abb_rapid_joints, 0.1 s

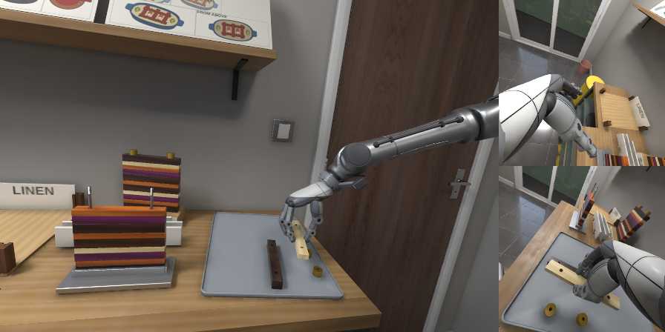R joints 36 107 -55 127 111 -29 -17, 469 -418 93, -7 10 -99, 76 64 1, 19, tips 16 32 134, 25 67 135, 6 68 135, -12 67 132. L joints 93 82 -60 125 -108 88 -22, 574 228 371, 64 -49 -59, -36 -87 33, 104, tips 9 10 133, 25 -112 135, 7 -113 135, -11 -113 131. Torso joints 717. Base. Camera 195 89 386, 66 -72 -21, -72 -69 9
T_ROB_R: MoveAbsJ [36.4,106.6,-55.0,127.4,111.1,-29.5,-16.6], vmax, fine, tool0;
T_ROB_R: g_MoveTo 19.1;
T_ROB_R: Set_thumb [15.5,32.1,133.8];
T_ROB_R: Set_index [24.8,67.0,135.5];
T_ROB_R: Set_middle [6.2,67.9,134.7];
T_ROB_R: Set_ring [-11.7,67.1,131.8];
T_ROB_L: MoveAbsJ [93.1,82.2,-59.9,124.7,-108.0,87.5,-22.4], vmax, fine, tool0;
T_ROB_L: g_MoveTo 103.7;
T_ROB_L: Set_thumb [8.8,9.9,133.1];
T_ROB_L: Set_index [24.9,-112.5,134.8];
T_ROB_L: Set_middle [6.5,-112.5,135.3];
T_ROB_L: Set_ring [-11.4,-113.3,131.3];
Set_torso [717.0];
Set_base [0.0,0.0,0.0];

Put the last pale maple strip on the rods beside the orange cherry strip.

T_ROB_R: MoveAbsJ [38.5,106.4,-53.5,130.9,95.2,-29.6,8.9], vmax, fine, tool0;
T_ROB_R: g_MoveTo 3.8;
T_ROB_R: Set_thumb [16.5,53.1,127.8];
T_ROB_R: Set_index [23.8,54.9,131.5];
T_ROB_R: Set_middle [6.1,65.7,133.8];
T_ROB_R: Set_ring [-11.5,63.2,130.3];
T_ROB_L: MoveAbsJ [93.0,82.2,-59.9,124.6,-108.1,87.5,-22.5], vmax, fine, tool0;
